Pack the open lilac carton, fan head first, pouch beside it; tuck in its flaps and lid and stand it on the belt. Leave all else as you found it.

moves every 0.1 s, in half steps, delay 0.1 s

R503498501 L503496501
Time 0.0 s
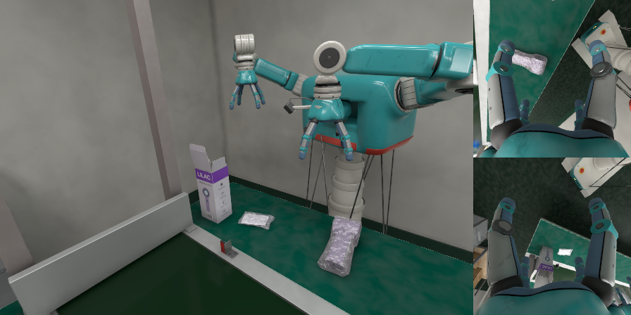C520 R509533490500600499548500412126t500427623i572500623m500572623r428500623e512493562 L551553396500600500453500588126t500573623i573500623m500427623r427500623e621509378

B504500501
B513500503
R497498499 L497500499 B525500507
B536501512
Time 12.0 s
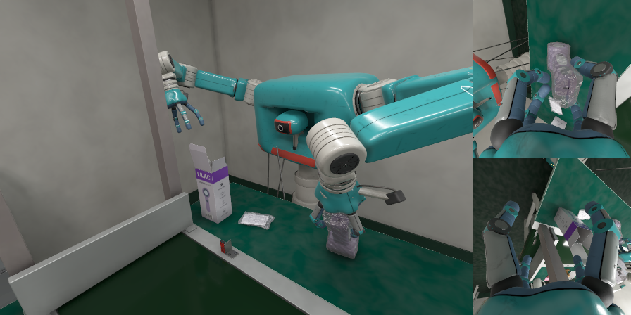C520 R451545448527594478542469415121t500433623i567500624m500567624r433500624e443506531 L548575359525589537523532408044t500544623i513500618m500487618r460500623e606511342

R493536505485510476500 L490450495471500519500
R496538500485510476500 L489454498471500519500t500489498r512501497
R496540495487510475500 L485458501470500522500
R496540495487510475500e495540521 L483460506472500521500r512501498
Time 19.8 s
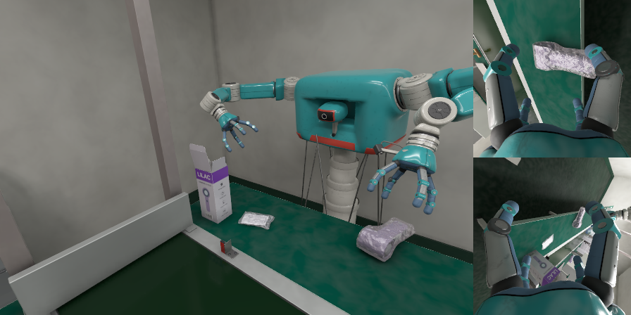C520 R501566480558566451506437422122t500432623i567500623m500567623r433500623e492529576 L590583376452582467508541591120t500567623i567500624m500434623r433500623e682512385

L506566511490502514500
L502556506496502506500
L500544500
L502534499
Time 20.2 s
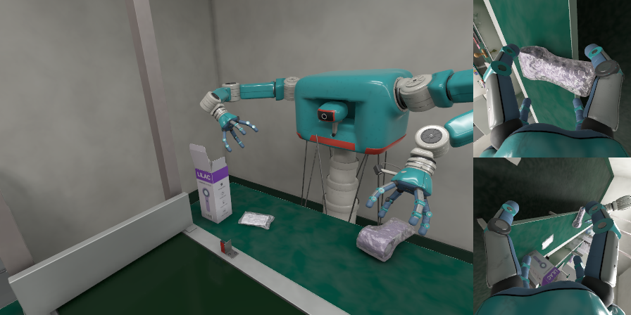C520 R501566480558566451506437422122t500432623i567500623m500567623r433500623e491529576 L591597377445575464505546588120t500567623i567500624m500434623r433500623e680518382

L503522501
L503514501
L500506500
L500500500
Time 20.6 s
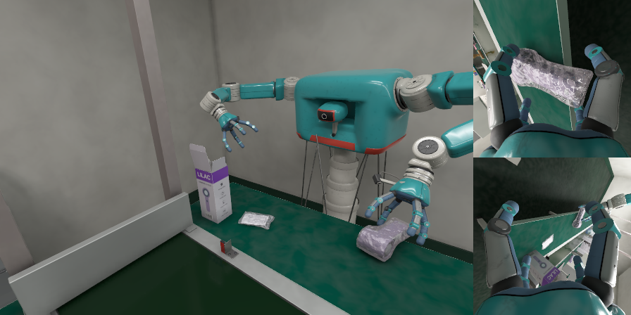C520 R501566480557566451506437422122t500432623i567500623m500567623r433500623e491529576 L591602377445575464505547588120t500567623i567500624m500434623r433500623e678521381

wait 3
Lt500495500i497500499m500505500r505500500
Lt500494500i496500499
Li496500500m500505500r505500500
Lt500497500i495500500m500505500r505500500
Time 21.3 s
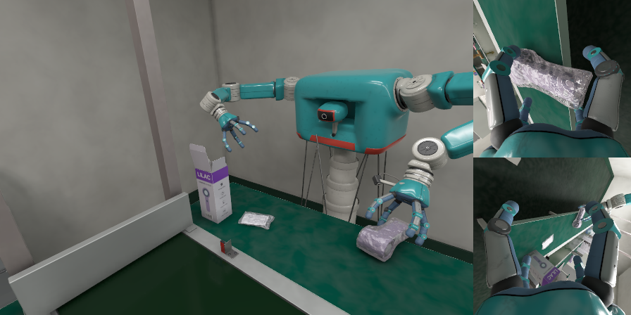C520 R501566480558566451506437422122t500432623i567500623m500567623r433500623e491529576 L591602377445575464505547588109t500561623i563500623m500439623r439500623e678521381

Li494500500m500505500r505500500
Lt500498500m500505500r505500500
Lt500498500i495500500m500505500r505500500
Lt500497500i494500500m500505500r505500500
Lt500497500i494500500m500506500r505500500
Lt500496500i494500500m500506500r505500500
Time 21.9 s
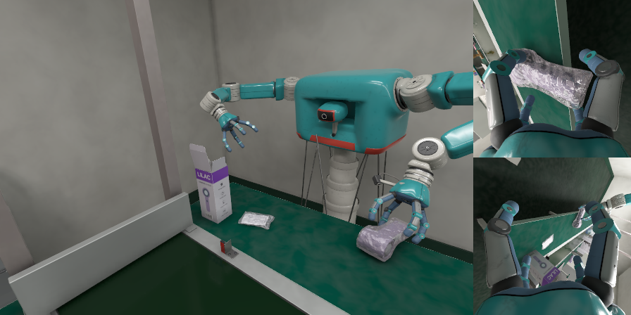C520 R501566480558566451506437422122t500432623i567500623m500567623r433500623e491529576 L591602377445575464505547588098t500557623i554500623m500446623r446500623e678521381

Lt500496500i494500500m500506500r505500500
Lt500496500i494500500m500505500r505500500
Lt500496500i495500500m500505500r505500500
Lt500496500i495500500m500505500r505500500
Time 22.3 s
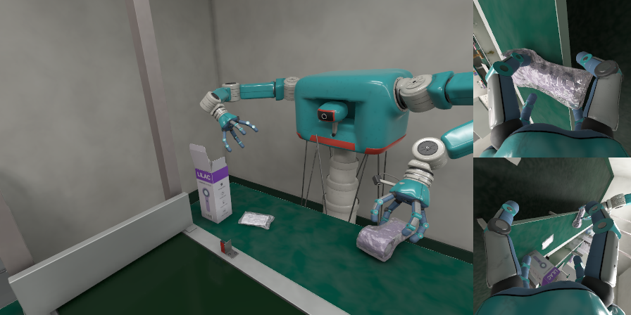C520 R501566480558566451506437422122t500432623i567500623m500567623r433500623e491529576 L591602377445575464505547588087t500553623i548500623m500453623r452500623e678521381

Lt500496500i495500500m500505500r505500500
Lt500496500i495500500m500505500r505500500
Lt500495500i495500500m500505500r505500500
Lt500501500i495500500m500505500r499500500
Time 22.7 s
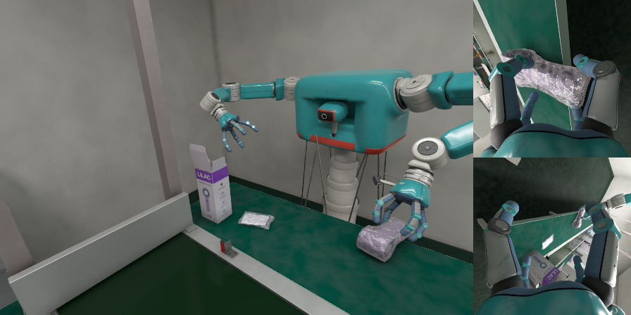C520 R501566480558566451506437422122t500432623i567500623m500567623r433500623e491529576 L591602377445575464505547588077t500548623i542500623m500458623r456500623e678521381

Li495500500m500505500r499500500
Lt500499500i499500500m500501500r501500500
Lt500492500i494500499m500506499r510500499
Lt500491500i491500499m500509499r511500499
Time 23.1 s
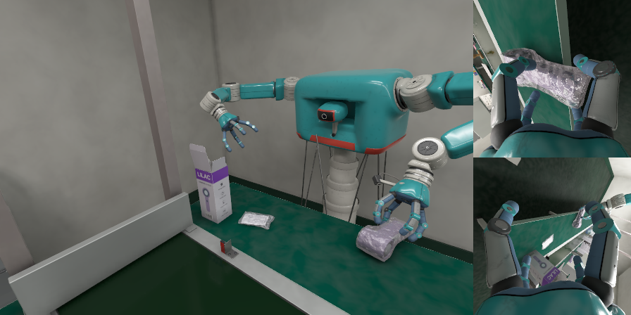C520 R501566480558566451506437422122t500432623i567500623m500567623r433500623e491529576 L591602377445575464505547588073t500547623i540500623m500461623r456500623e678521381

Lt500492500i489500498m500511498r512500499
Li488500498m500512498r513500499
Lt500493499i486500497m500513497r515500498
Lt500492499i485499497m500515497r516499497
Lt500491499i484499496m500515496r518499496
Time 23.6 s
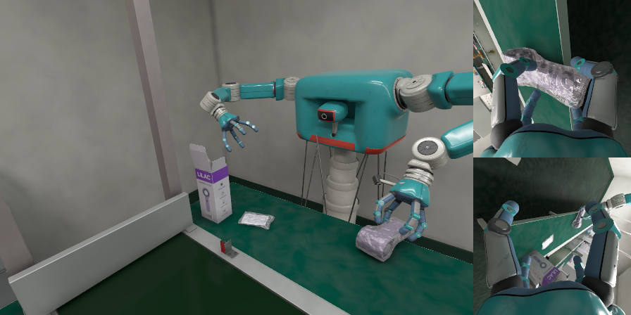C520 R501566480557566451506437422122t500432623i567500623m500567623r433500623e491529576 L591602377445575463505547588068t500545623i538500623m500463623r457500623e679521381

Lt500490499i483499496m500516496r519499496
L500496500i483499496r520499496
L500488500i484499496r519499496
L500476500t500490499i485499497m500514497r519499496
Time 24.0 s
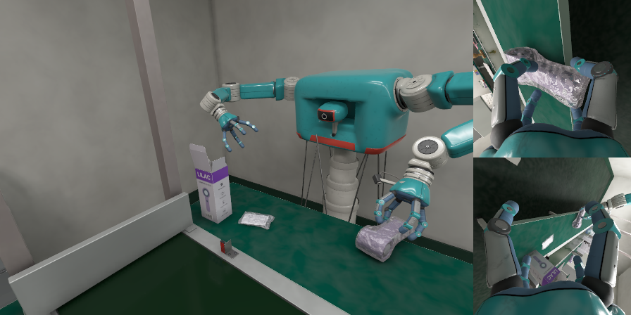C520 R501566480558566451506437422122t500432623i567500623m500567623r433500623e491529576 L591600377445575463505547588064t500544623i534500622m500467622r457500623e679520382

L498466501i488499497m500510498r519499496
L495458498t500490499i492499498m500507499r519499496
L492452495503500497500i499499500m499503499r518499496
L486448490505500492500i498500500m500503499r517499496
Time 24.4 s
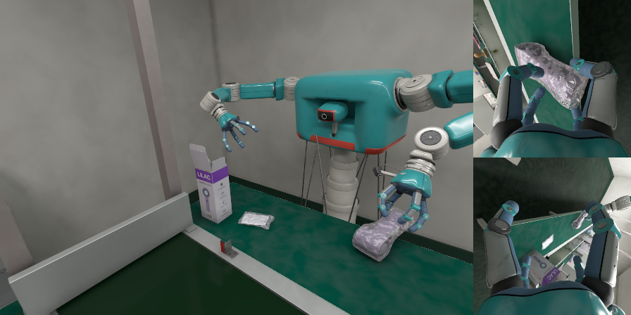C520 R501566480558566451506437422122t500432623i567500623m500567623r433500623e491529576 L590593376446576464506546589055t500543623i525500620m500475620r459500623e681516383

L479446484507500489500
L472444481510500486500
L466446478513500482500
L459450477515500477500e451488484
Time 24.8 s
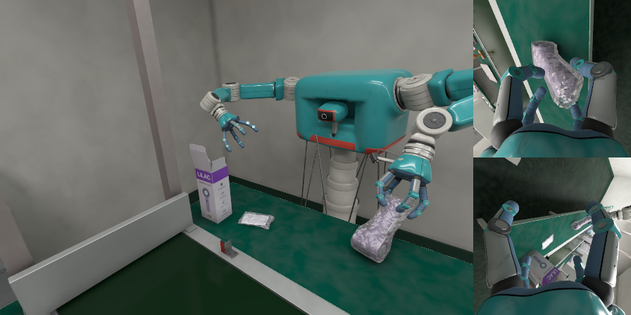C520 R501566480557566451506437422122t500432623i567500623m500567623r433500623e491529576 L584582372454584469510539591053t500543623i523500620m500477620r462500622e677513382

L455452472518500474500t500490499r513499498
L454454472521500471500
L455458472521500469500
L458460473521500469500
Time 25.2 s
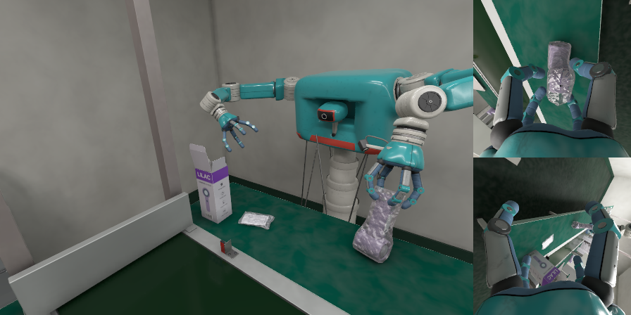C520 R501566480557566451506437422122t500432623i567500623m500567623r433500623e491529576 L574573366474595482517523596052t500542623i523500620m500477620r464500623e661512378

L461462476519500472500t500484497i493500498m500507499r517499496
L464466477518500474500
L468470478516500475500
L477478485512500481500i497500499m500506498r518500495
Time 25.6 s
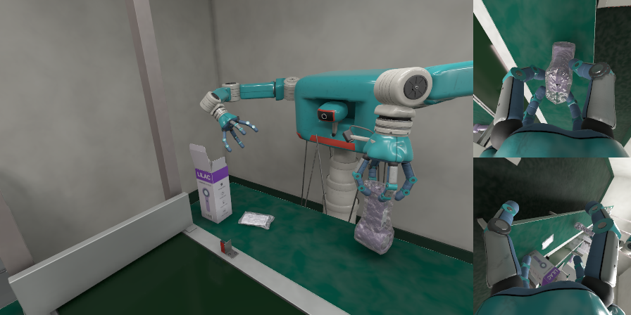C520 R501566480557566451506437422122t500432623i567500623m500567623r433500623e491529576 L567566361494600496520505598049t500541623i520500619m500479620r463500623e642512378

L486484490508498486500
hold
L499494498
hold
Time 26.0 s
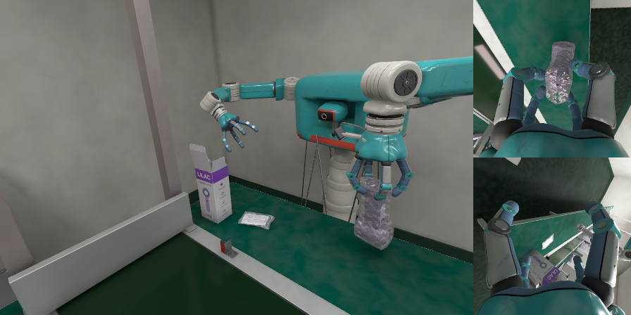C520 R501566480557566451506437422122t500432623i567500623m500567623r433500623e491529576 L565565360500600500520500598049t500541623i520500619m500479620r463500623e635512378

hold
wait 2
L503496503
hold
hold
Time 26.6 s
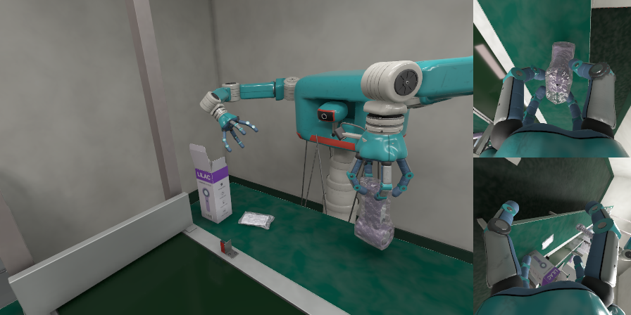C520 R501566480558566451506437422122t500432623i567500623m500567623r433500623e491529576 L565565360500600499520501598049t500541623i520500619m500479620r463500623e636512378

hold
B502500500
L503496501i498501500m499506498 B511500500
B524500500
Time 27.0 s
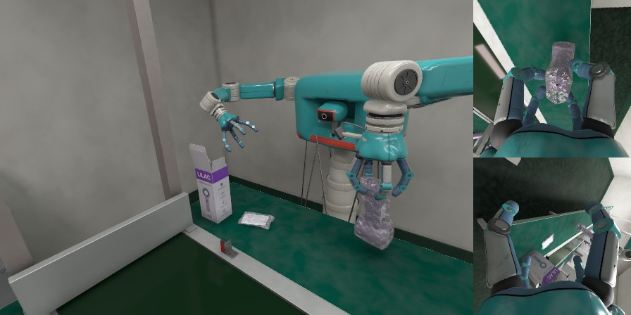C520 R500566479557566451506437422122t500432623i567500623m500567623r433500623e490529574 L564564359500600499520501598049t500541623i520500619m500479620r463500623e634512377

Li498501500m499506498 B536500500
L497500497502500499500i497501499m499506497r518501495 B546500500
Li497501499m499506497r518501495 B555500500
Li497501499m499506497r518501495 B561500501
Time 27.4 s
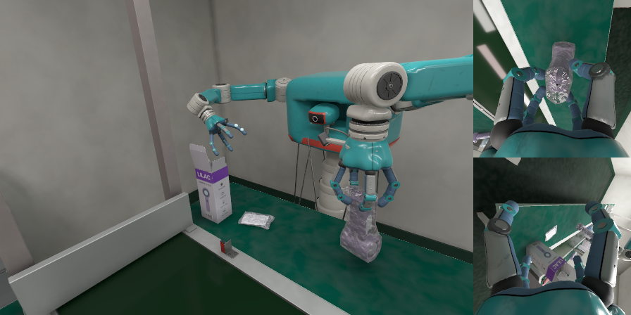C520 R484566468557566451506437422122t500432623i567500623m500567623r433500623e474529563 L548564348500600500520500598048t500541623i520500620m500479620r463500623e618512366

Li498501500m499505498r518501496 B562500501
Li498502500m499505498r518501496 B563500501
L501496502i498502499m498505498r518501495 B559500501
Li498502499m498505498r518501495 B553500501
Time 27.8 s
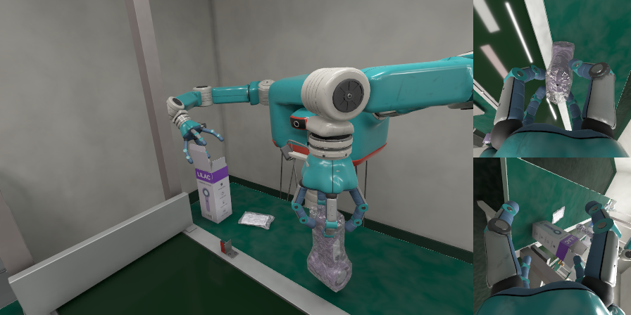C520 R462566452558566451506437422122t500432623i567500623m500567623r433500623e453529548 L526565332500600500520500598048t500541623i520500620m500479620r464500623e597512351

Li498502499m498505498r518501495 B544500501
Li498502499m498505498r518501495 B533500501
Li498502499m498505498r518502495 B520500500
Li498502499m498505498r518502495
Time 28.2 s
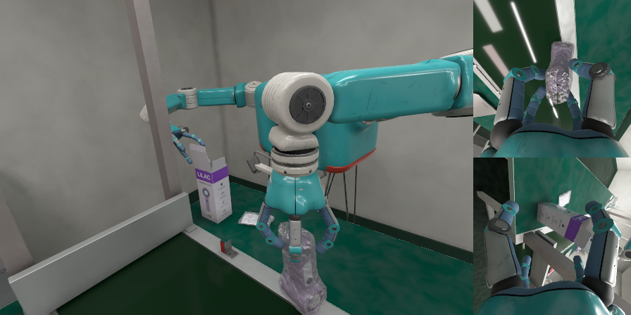C520 R450567444558566452506438422122t500432623i567500623m500567623r433500623e441529540 L514565324500600500519500598048t500541623i520500620m500479620r464500623e585512343

Li498502499m498505498r518502495
Li498502499m498505498r518502495
Li498502500m498505498r518502496
Li498502500m498505498r518502496
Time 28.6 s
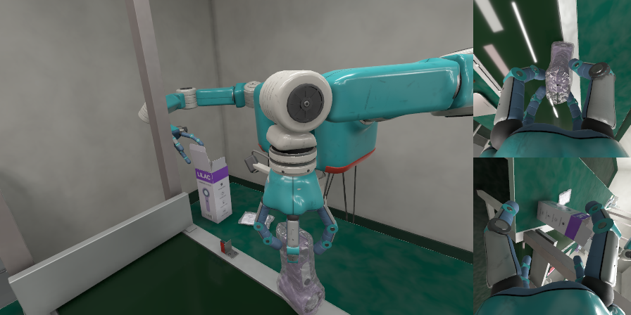C520 R450566444558566452506437422122t500432623i567500623m500567623r433500623e440529539 L514565324500600500519500598048t500541623i520500620m500479620r464500623e585512342

Li498502500m498505498r518502496
Li498502499m498505498r518502495
Li498502499m498505498r518502495
Li498503499m498505498r518502495
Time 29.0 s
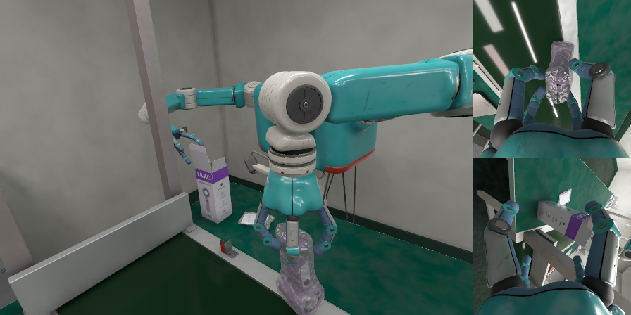C520 R450566444558566452506437422122t500432623i567500623m500567623r433500623e440529539 L514565324500600500519500598048t500541623i520500620m500479620r464500623e585512342

Li499503499m498505498r518502495
R503498501 L501494504i499503500m498505498r518502495
R500502500499500498500 L499490513i499503500m498505498r518502495
R500506500498502494500 L496482525500498500500i499503500m498505498r518502495
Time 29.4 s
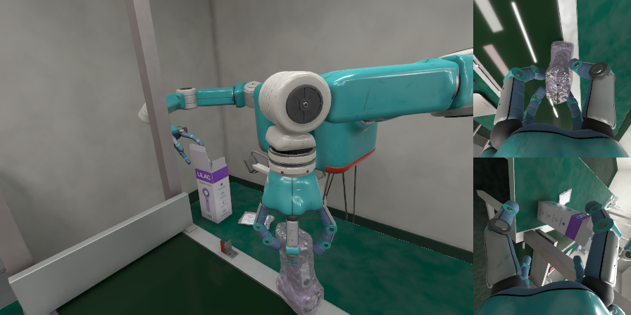C520 R450567444558565451506437422122t500432623i567500623m500567623r433500623e440529539 L514564325500600500520500598048t500541623i520500620m500479620r464500623e585512342

R502508499498502494500 L492472541500496500500i498503499m498505498r518502495
R501508497496502495500 L489462557500494500500i498503499m498505498r518502495
R500510496495502491500 L485454574500492500500i498503499m498505498r518502495
R502514495496502489500 L483446587500492500500i499503500m498505498r518502495
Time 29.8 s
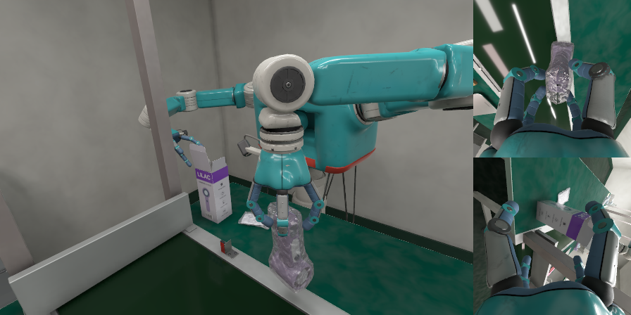C520 R450569443561561449501435424122t500432623i567500623m500567623r433500623e440533539 L512557336500600500515500599048t500541623i520500620m500479620r464500623e584508343

R505518492495502487500 L480442595500492500500i499503500m497505498r518502495
R507520489495504487500 L480440597500492500500i499503500m497505498r518503495
R507520489494504485500 L479440599502490499500i499503499m497504498r518503495
R508520488492504484500 L479440599502490499500i499503499m497504498r518503495e466462523
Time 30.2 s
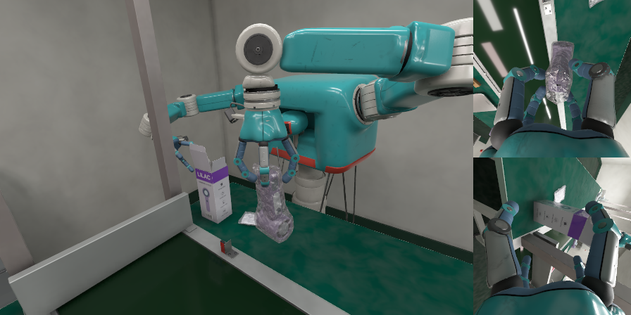C520 R451573440565553446493433426122t500432623i567500623m500567623r433500623e441539538 L507546357500600500509500600049t500541623i520500620m500479620r464500623e579502347

R512522485492504484500 L479440599500492500500i499503499m497505498r518503495
R513522482493504481500 L480440597500492500500i499503500m497505498r518503495
R515524482493504481500e510556486 L480442597500490500500i499503500m497504498r518503495
R516524481493502481500e514564486 L480440595500490500500i499503500m497504499r518503495
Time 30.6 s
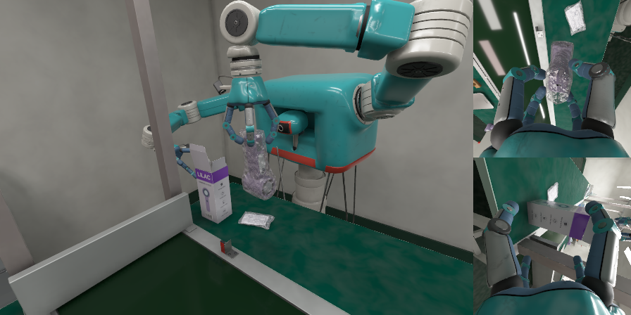C520 R453579436570540441481431431122t500432623i567500623m500567623r433500623e442548535 L503533378500600500502500600049t500541623i521500620m500479620r464500623e569494353

R515520484494502483500e516558486 L478442596502492499500i499503500m497504499r518503495
R515514484494502485500 L473446595503492501500i499503500m497504499r518503495
R515512484493502488500 L463454590501492502500i499503500m497505498r518503495
R515512484494502489500e515538488 L452462584500492500500i499503500m497505498r518503495
